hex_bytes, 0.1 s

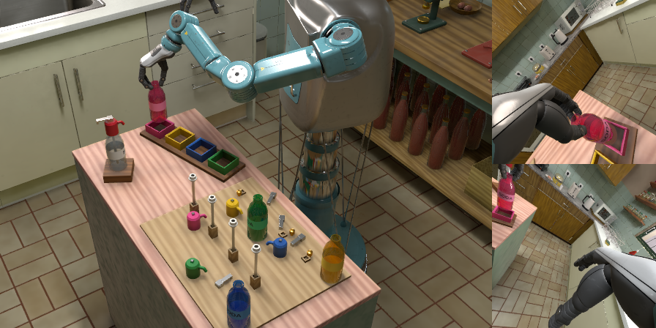R -165 974 2057, 0 100 0, -98 0 -20, 96, tips 15 -12 123, 21 106 124, 4 106 125. L -285 1014 1633, 1 100 -1, 95 0 30, 18, tips 16 -29 125, 24 -63 125, 6 -62 126. Base. Camera 2098, 0 63 77, 100 0 0

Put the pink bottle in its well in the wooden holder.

80080080080080080000080080080080080080080080080081480680C8047FB7DBF6F800800800800800800800800800800800800
